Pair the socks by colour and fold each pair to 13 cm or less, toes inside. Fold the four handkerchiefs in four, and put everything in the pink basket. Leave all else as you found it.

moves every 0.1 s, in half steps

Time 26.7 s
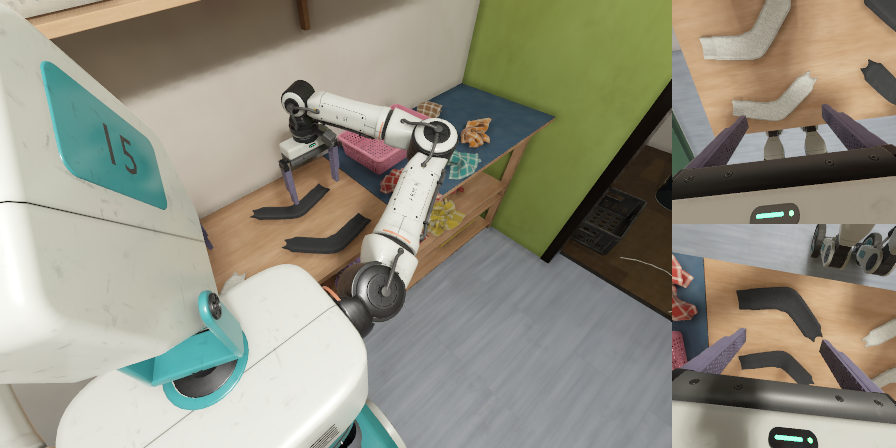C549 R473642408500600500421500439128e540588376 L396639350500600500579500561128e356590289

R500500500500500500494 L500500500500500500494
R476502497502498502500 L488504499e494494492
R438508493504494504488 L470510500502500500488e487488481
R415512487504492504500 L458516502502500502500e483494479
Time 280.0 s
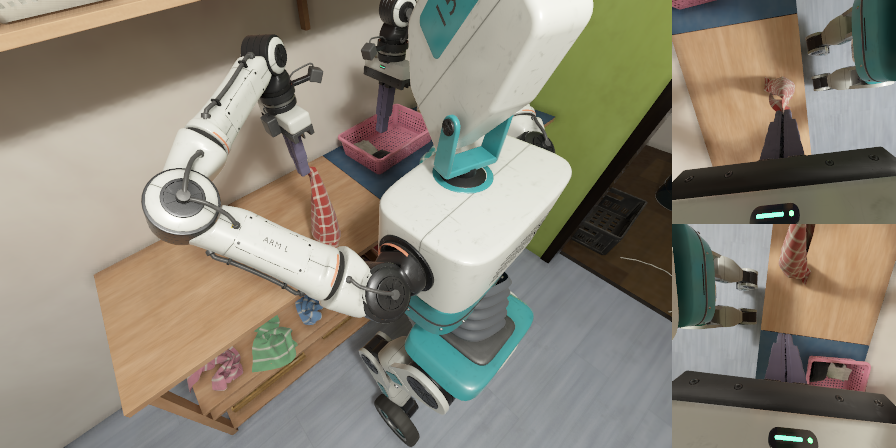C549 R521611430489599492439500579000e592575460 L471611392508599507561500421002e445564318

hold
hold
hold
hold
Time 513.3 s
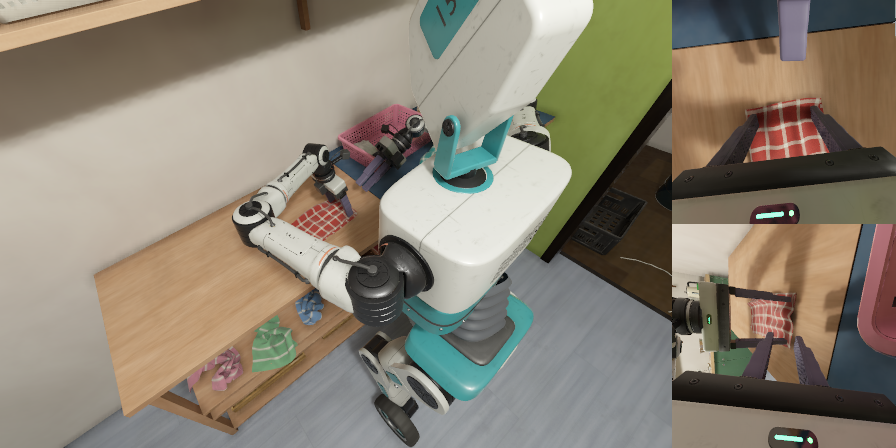C549 R506675446429555455546584529036e626624461 L487690437519597516564500423092e446617358

hold
hold
L500502500500500500510
hold
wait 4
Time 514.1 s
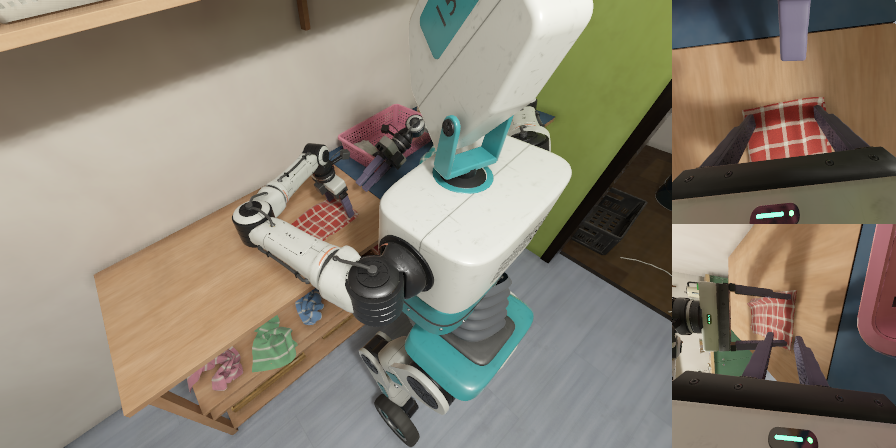C549 R506675446429555455546584529036e626624461 L487690438519597516564500423102e446617358

L500496498
L498480498
R500500498504498502500 L498468498500498500490
R500500498516494507500 L498474498502490500494
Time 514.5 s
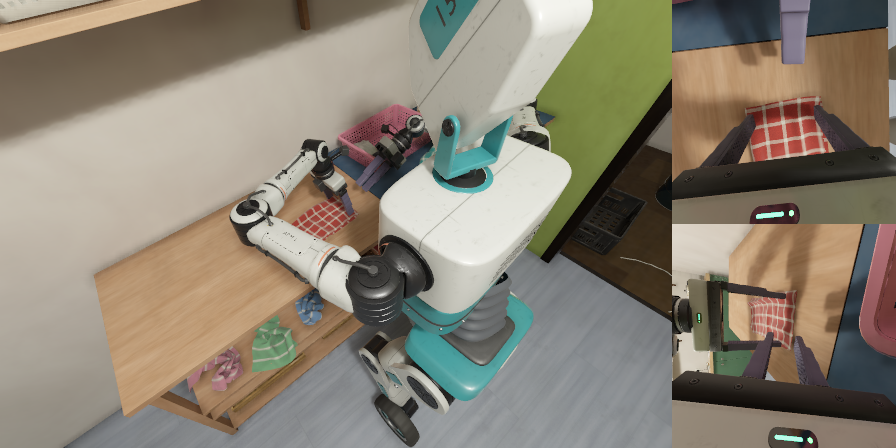C549 R506675446429555456544584532036e626624461 L487686437519597516565500424101e445616357

R502500500526492509503 L496486498502484500488
R502498500529492512500 L496492500502484500500
R500500500529492512504 L496492502500482500492
R502500498529492512500 L496494502500482498500
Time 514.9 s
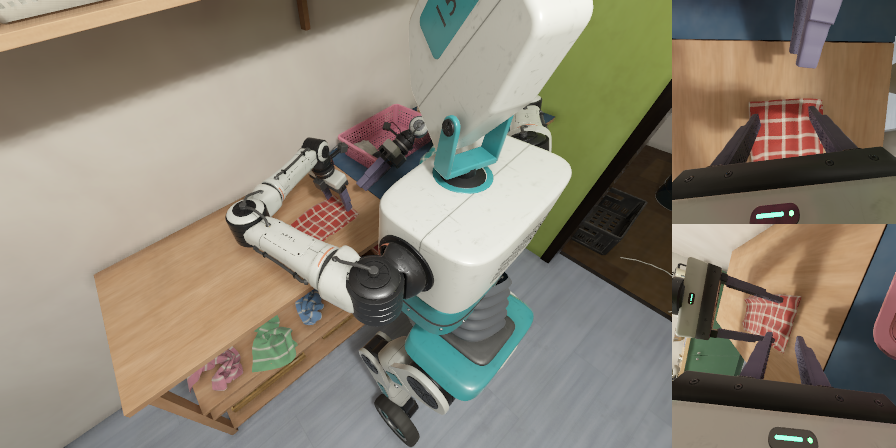C549 R506675445427558464535577553040e628623460 L486684437516597519575501434084e444614356

R502498498529492512500 L496494502502482498494
R502498498529492512500 L496494502502482498500
R504498498529492512500 L494494502502484500494
R504500498527492512500 L494494504502484500500
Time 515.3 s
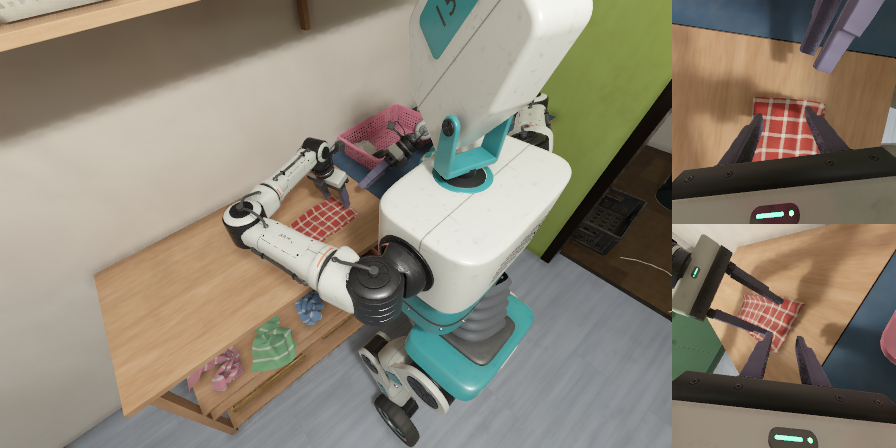C549 R507674445424558472526567569040e632621459 L485683437515596523582501443072e443614354

R504500496527492513504 L494496504500482498494
R504500498529494514500 L494496506500482498500
R504498498529494512505 L494496506502482500494
R506496496529492512500 L494496506502482500500
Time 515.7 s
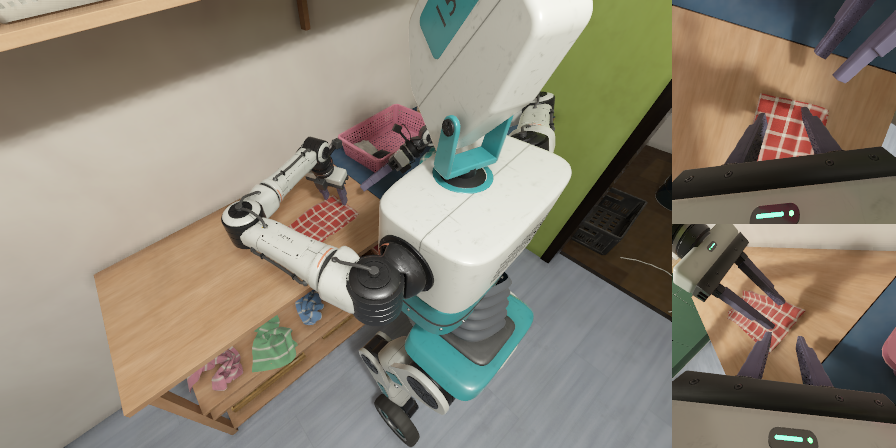C549 R508674445419556481515550585045e635621457 L483681439512596526590501457060e443613354

R506496496529492512503 L492498506502482500494
R506498494527492512500 L492498508502482500500e500492500
R506498496527492512500 L492498508502484498494e502490504
R506498496529492512500 L491498510502484498500
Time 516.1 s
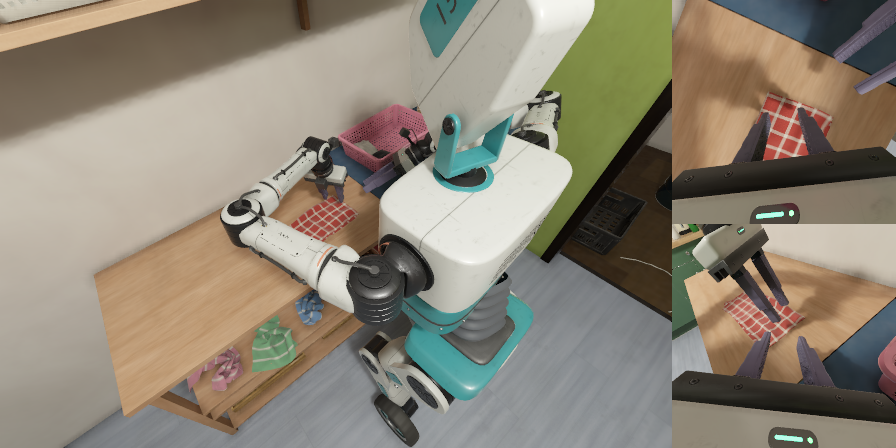C549 R509674444416552488505531595046e639620455 L482681440509596528595501469048e443612354

R506498494529492512503 L491498510500482498494
R508496496529492512500 L491498510500482500500
R508496496529492512500 L491498512502482500494
R508496494529492512500 L491500512502482500500
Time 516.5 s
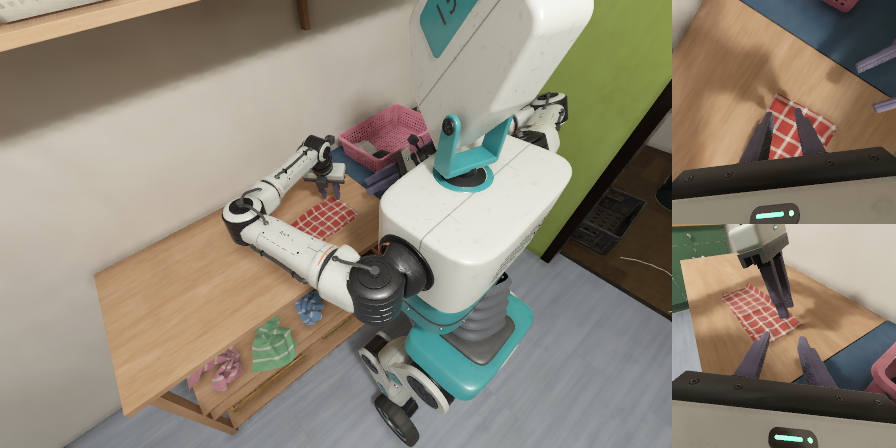C549 R511673443412547494498508600049e642620453 L480681443505595530598500483036e443612355

R506498494524494509500 L493500510502486498500
R504498496512496505500
R500500500504498502500 L498500502500498500500
R500500502
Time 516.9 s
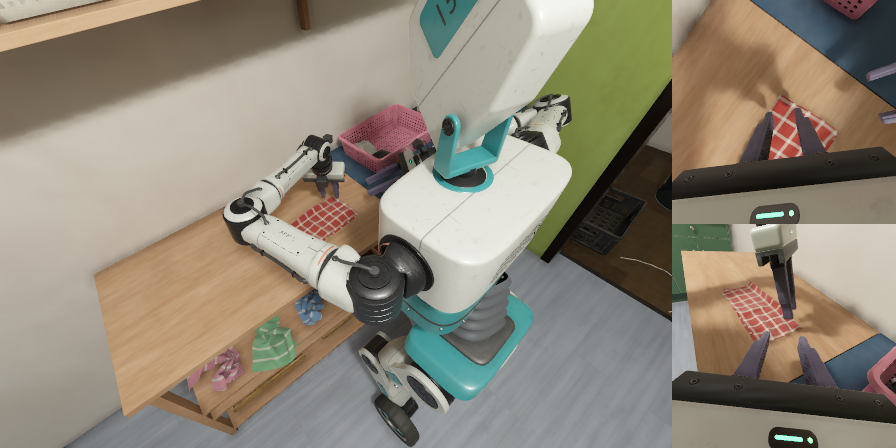C549 R512673442410544495495500600049e644621451 L479681444504595531599500487036e444612355

hold
L502510508496500502500
L502536530486500501500
L504550538480500501500
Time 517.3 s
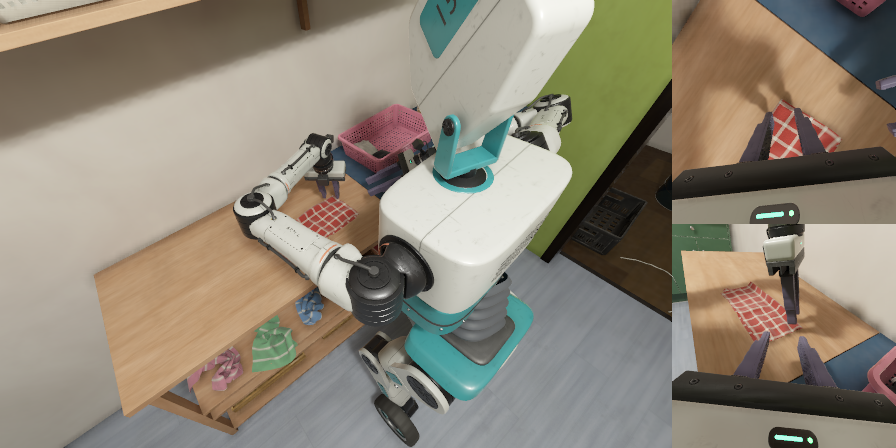C549 R512672442410544496495500600049e644621451 L479686448504597524599499487036e447613360

L503540524488500501500
L500522506
L498512498
L498508500
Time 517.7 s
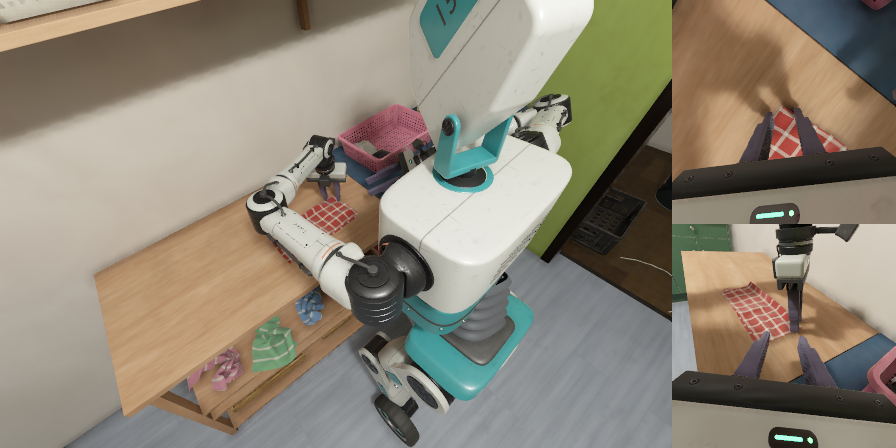C549 R512672442410544496495500600049e644621451 L479690450503598521599500487036e452616365

hold
hold
L500504500500500500491
hold
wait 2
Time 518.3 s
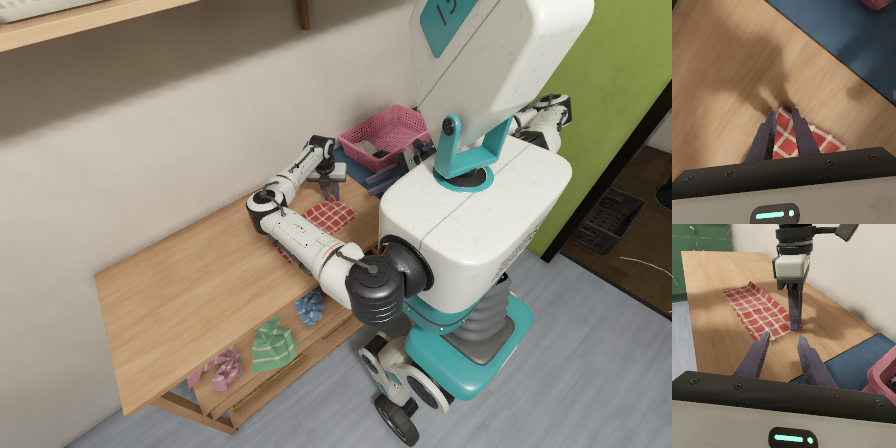C549 R512672442410544496495500600049e644621451 L479690450503598521599499487027e452616365

L500504500500500502503
hold
hold
L500504500500500500496
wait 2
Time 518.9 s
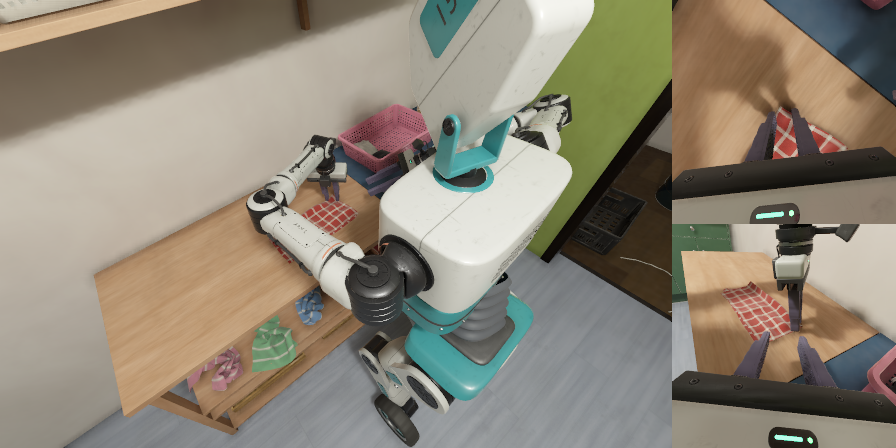C549 R512672442410544496495500600049e644621451 L479690450503598521599500487027e452616365

hold
hold
hold
L498504500500500500493
